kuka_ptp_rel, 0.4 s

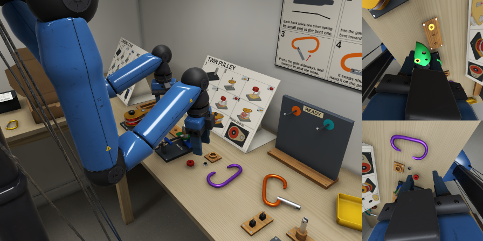R joints -4 -4 123 0 -113 69, 409 -194 148, 10 0 -99, -90 -41 -10, 51. L joints -14 13 100 0 -113 67, 491 112 134, 0 1 -100, 80 -60 -1, 41. Torso joints 831. Base. Camera -83 -731 652, 53 69 -49, 78 -63 -4

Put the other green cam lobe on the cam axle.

R: PTP_REL {A1 -0.01, A2 0.13, A3 -0.18, A4 -0.01, A5 0.01, A6 0.01}
L: PTP_REL {A1 -7.99, A2 5.45, A3 -7.92, A4 0.41, A5 2.31, A6 33.66}
L: GRIP(32.8)
